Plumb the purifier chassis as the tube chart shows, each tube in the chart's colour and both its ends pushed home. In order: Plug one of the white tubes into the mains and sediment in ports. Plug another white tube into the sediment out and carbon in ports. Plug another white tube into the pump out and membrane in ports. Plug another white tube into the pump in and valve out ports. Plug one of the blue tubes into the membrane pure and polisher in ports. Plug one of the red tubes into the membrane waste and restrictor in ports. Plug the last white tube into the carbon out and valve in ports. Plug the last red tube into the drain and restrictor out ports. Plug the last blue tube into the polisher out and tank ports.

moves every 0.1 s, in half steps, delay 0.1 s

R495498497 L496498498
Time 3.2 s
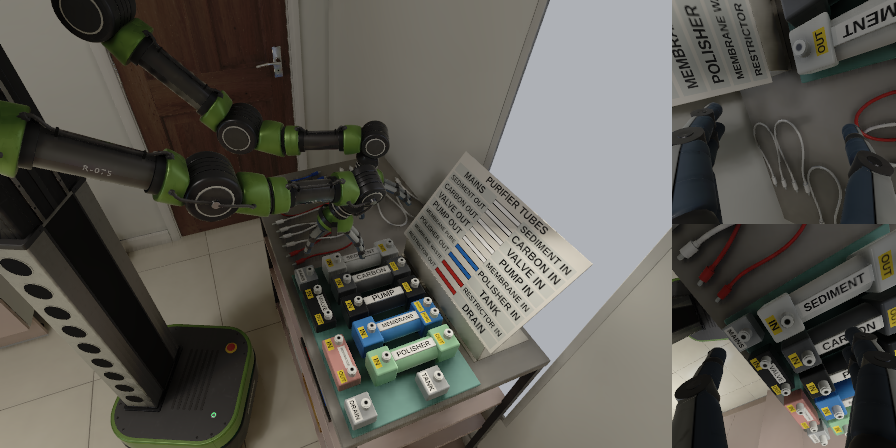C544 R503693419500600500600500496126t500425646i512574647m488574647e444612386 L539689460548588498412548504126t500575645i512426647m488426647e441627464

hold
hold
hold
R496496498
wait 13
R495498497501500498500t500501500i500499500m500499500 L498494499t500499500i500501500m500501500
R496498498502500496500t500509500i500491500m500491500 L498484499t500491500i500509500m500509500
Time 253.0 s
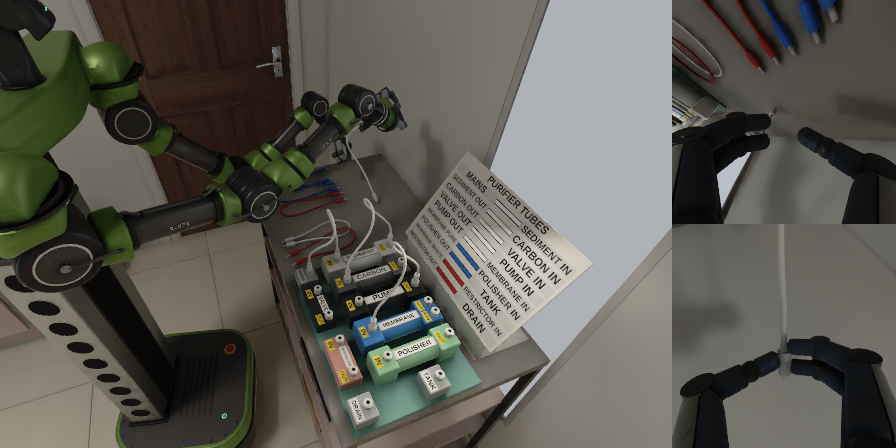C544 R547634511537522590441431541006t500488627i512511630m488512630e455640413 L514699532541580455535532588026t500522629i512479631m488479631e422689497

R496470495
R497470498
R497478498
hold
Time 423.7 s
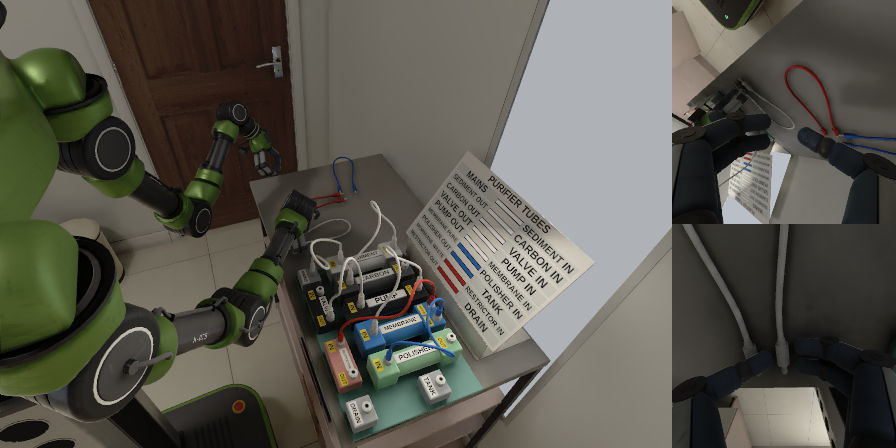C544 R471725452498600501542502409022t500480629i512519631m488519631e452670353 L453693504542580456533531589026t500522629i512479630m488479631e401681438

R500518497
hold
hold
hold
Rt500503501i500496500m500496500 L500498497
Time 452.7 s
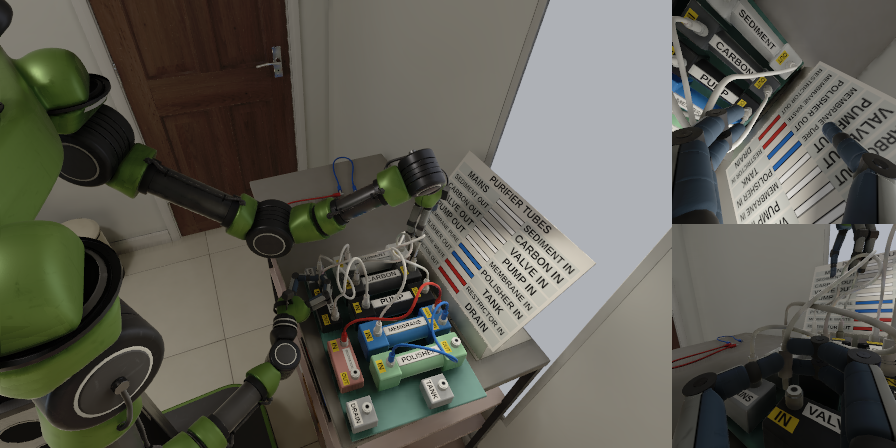C544 R495699403562482576576494436003t500491624i512511631m488512631e422689281 L559663419509599514554484582086t500552645i512449647m488449648e466650396

hold
Lm500500496
Lm500500501
Lm500500503
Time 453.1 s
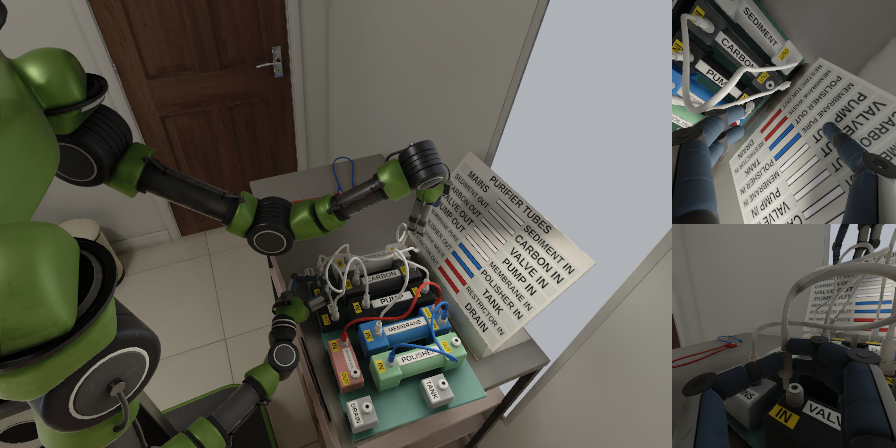C544 R494699402562482576576494436003t500491624i512511631m488512631e422689281 L559658417510599511554485583086t500552645i512449647m488449643e468647396

hold
hold
R497498502 L496498501m500501501
R497498502 L494498502
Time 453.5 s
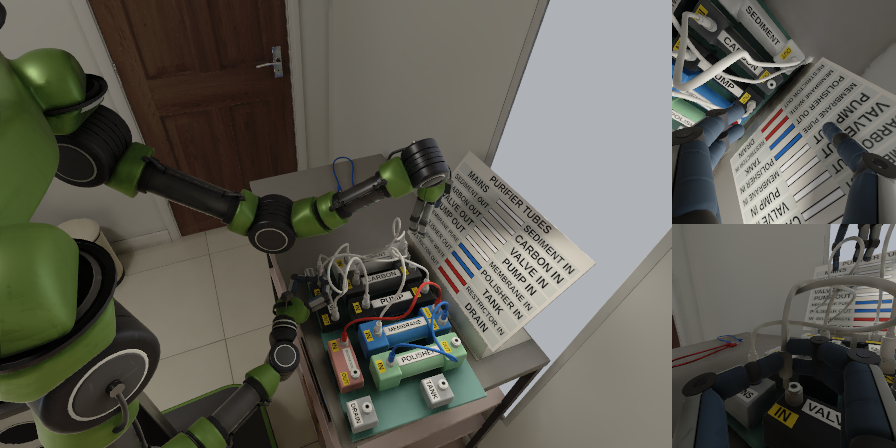C544 R494700403562482576576494436003t500491624i512511631m488512631e423689281 L560659418509599510553487584086t500552645i512449647m488448646e468646397

hold
R500498503 L498500504
hold
hold
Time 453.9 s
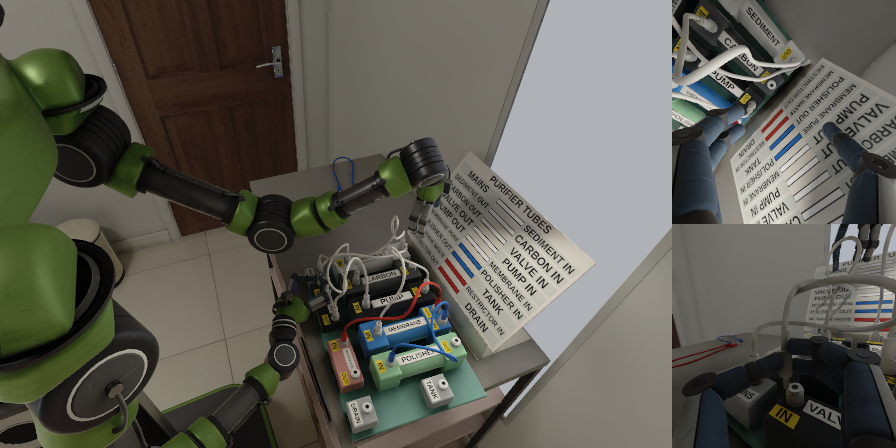C544 R494700403562482576577494436003t500491624i512511631m488512631e423689281 L559659418509599510553487583086t500552645i512449647m488449647e468647397

hold
hold
hold
hold
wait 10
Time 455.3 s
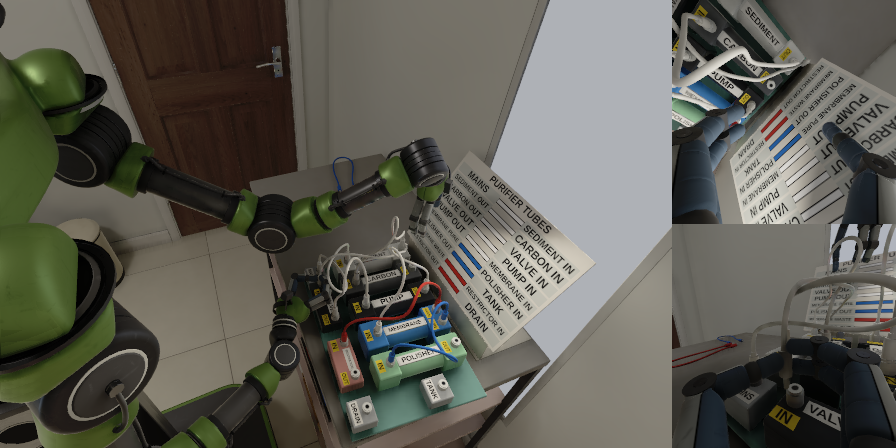C544 R494700403562482576577494436003t500491624i512511631m488512631e423689281 L559659418509599510553487584086t500552645i512449647m488449647e468647397

hold
hold
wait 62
R486496488 L497480500t500492498i500508499m500508499
R474490475 L496458501t500488493i500511494m500512494
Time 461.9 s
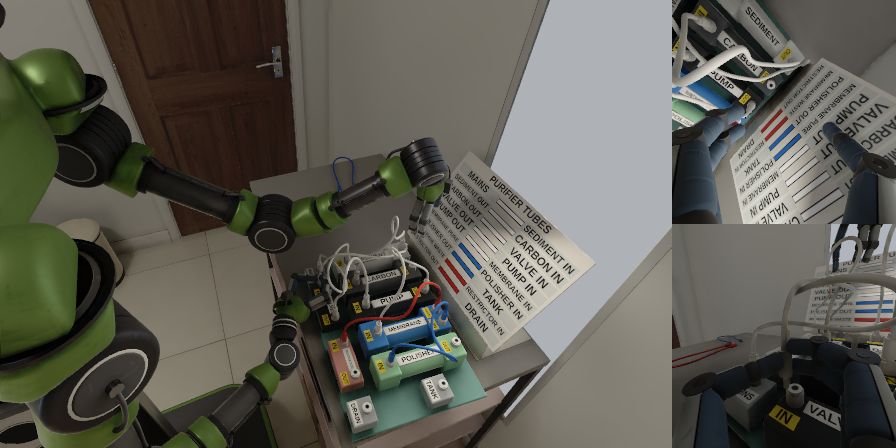C544 R494699403562482576576494436003t500491624i512511631m488512631e423689281 L559659418509599510553487584082t500550645i512451647m488451647e468646397

R461486461 L496424501t500487489i500512491m500512491
R454482452 L489402506497500500500t500487487i500513486m500513486
R451480447 L458416531488496497500t500488490i500511489m500511489
R451482447 L422450563478494494500t500489494i500510493m500510493
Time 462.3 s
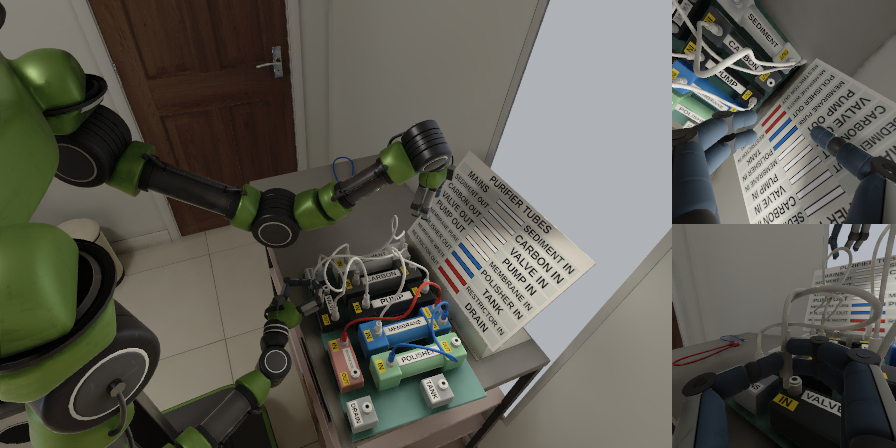C544 R488697396562482576577494436003t500491624i512511631m488512631e418687273 L558646419510599508553488584046t500532631i512469633m488469633e471641398

R455484456 L391498588471492491500t500491498i500510498m500509498
R463486467 L375530600468492491500i500506500m500505500
R475490479 L371552601468492491500t500496500i500505500m500505500
R486494488 L369564599471492491500t500494497i500505498m500505498
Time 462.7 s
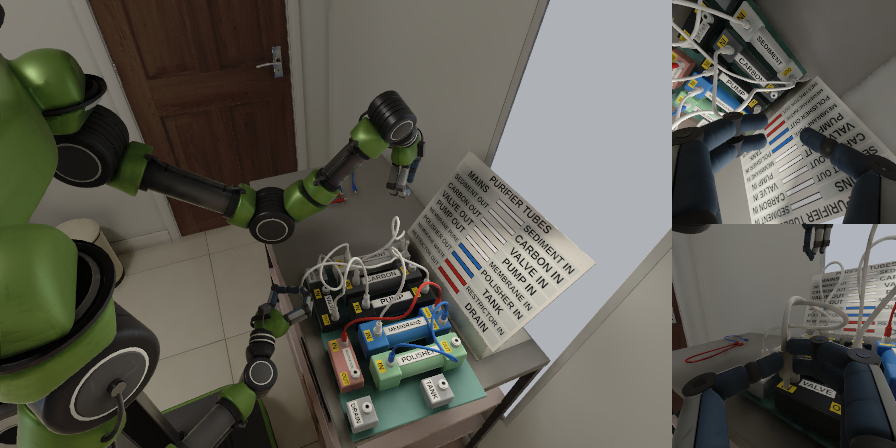C544 R482695390562482576577494436003t500491624i512511631m488512631e414684266 L541648433515599493549499587029t500523629i512477631m488477631e463653410

L370570594473492490500t500499500i500502500m500502500
L369572592474492492500
L369572589474492492500
R497496500 L367574589476490491500
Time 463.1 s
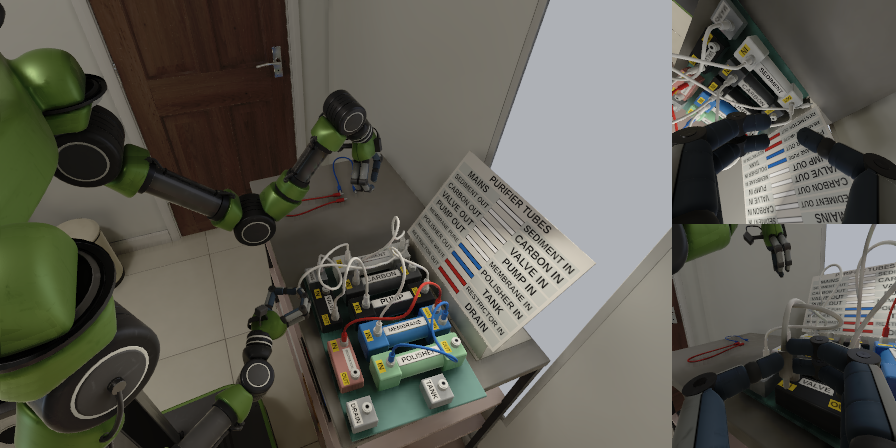C544 R481695389562482576577494436003t500491624i512511631m488512631e413684266 L521659447520596479545509589026t500522629i512479631m488479631e447667421

R497482500 L367574586476490491500
R499462498 L366576584478490491500
R506434498503494498500 L366576582478490491500
R513410498504486495500 L366576582478490491500
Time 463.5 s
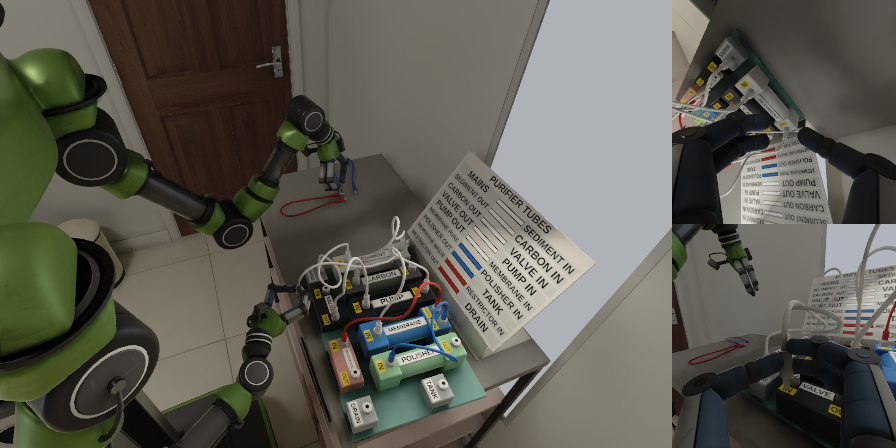C544 R481690389562482577577494436003t500491624i512511631m488512631e413683265 L501671461527591469541518589026t500522629i512479631m488479631e428677426

R525388494501474492500 L365574580479488488500
R531376492497468490500 L368574578479488488500
R528378497494478495500 L375570570482488489500
R516386508493494500500 L386564562484488489500
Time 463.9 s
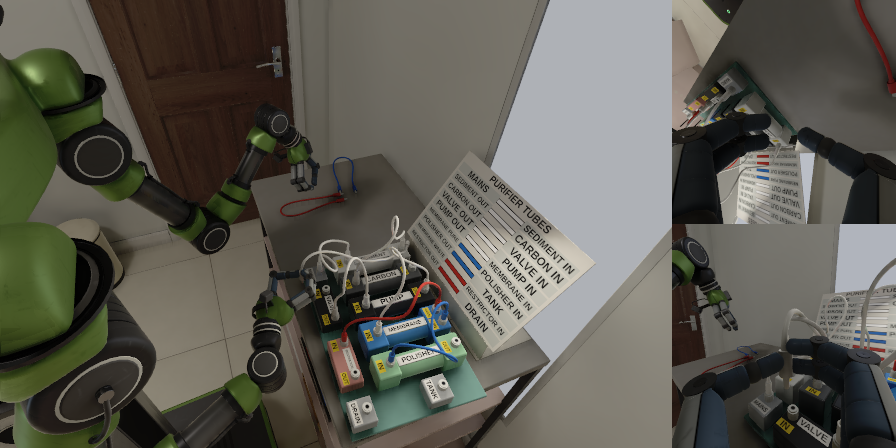C544 R485672389550479584585490448003t500491624i512511631m488512631e410685274 L481683473534585460537526589026t500522629i512479631m488479631e412683426

R490412513496512505500 L402554553488490491500
R468436511500524507500 L419542542490492493500
R458462504505526506500 L438530531492492493500
R460476497505522504500 L453522520
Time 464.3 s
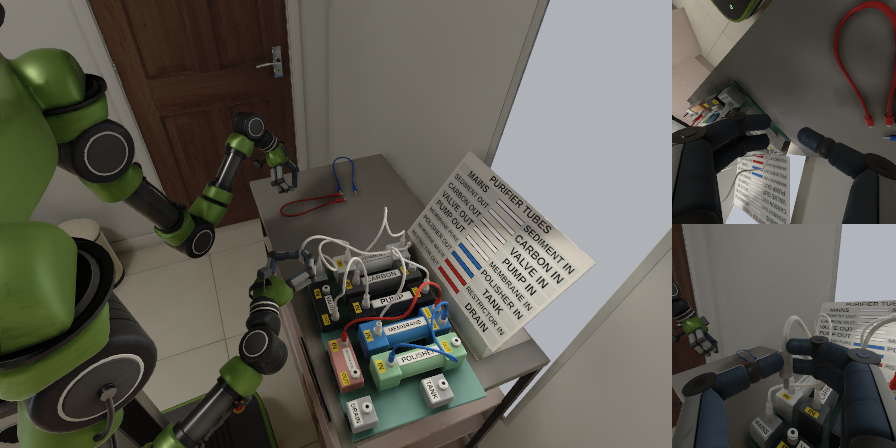C544 R483661391557483580580492441003t500491624i512511631m488512631e413685270 L467691481540581457534531589026t500522629i512479631m488479631e403686425

R474488495506514501500 L471514511
R486494495 L486506505499498498500
hold
hold
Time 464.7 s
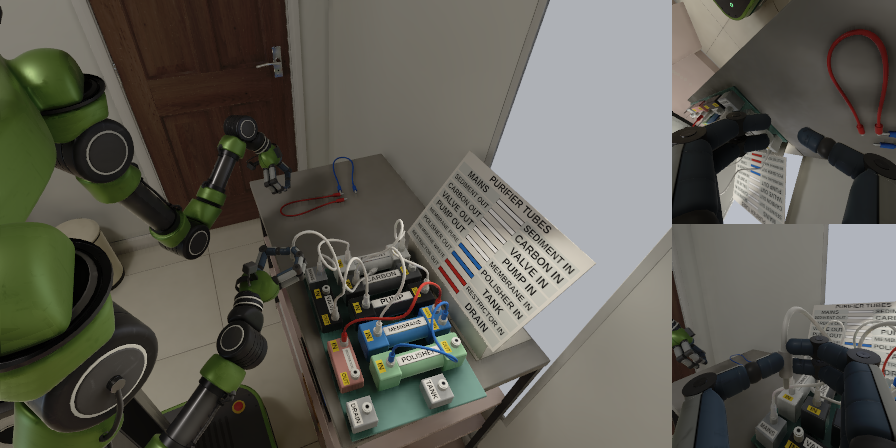C544 R480659391562482576577494436003t500491624i512511631m488512631e414684265 L464692483542579456533531589026t500522629i512479631m488479631e402686424

R496498498500500500500
hold
hold
hold
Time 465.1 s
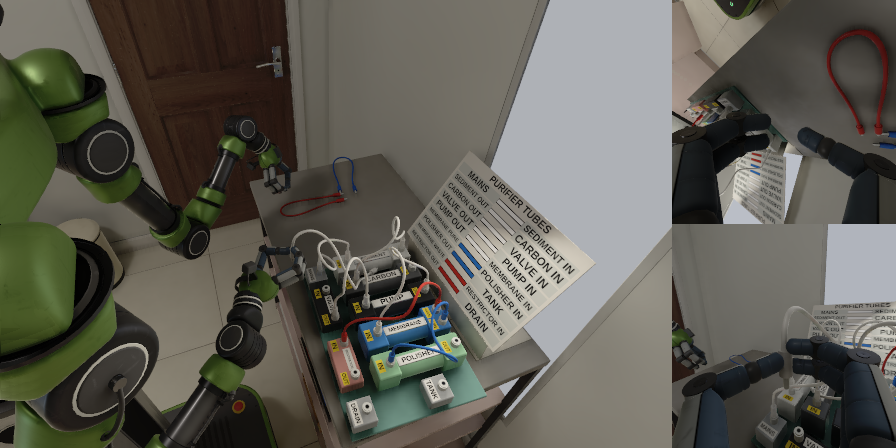C544 R480659391562482576577494436003t500491624i512511631m488512631e414683264 L464692483542579456533531589026t500522629i512479631m488479631e402686424

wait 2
R499500496 L499498496
R498500494 L498496494
hold
R498498494 L498496494
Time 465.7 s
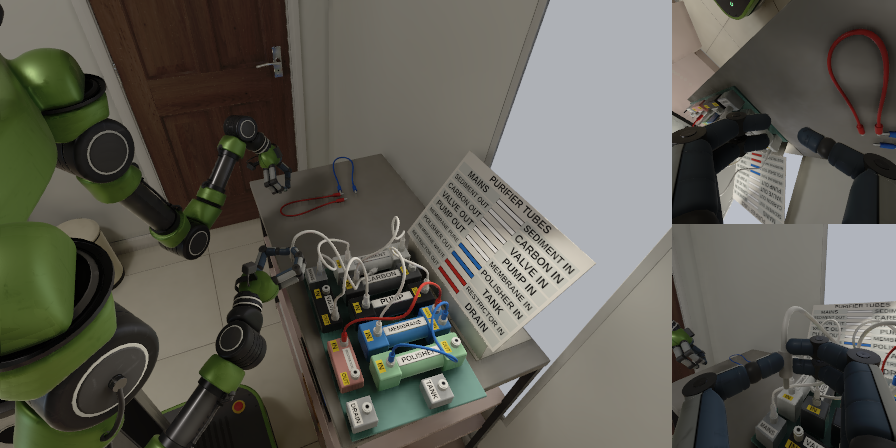C544 R480660390562482576577494436003t500491624i512511631m488512631e414683264 L464692482542579457533531589026t500522629i512479631m488479631e402686424

L499498496
hold
hold
hold
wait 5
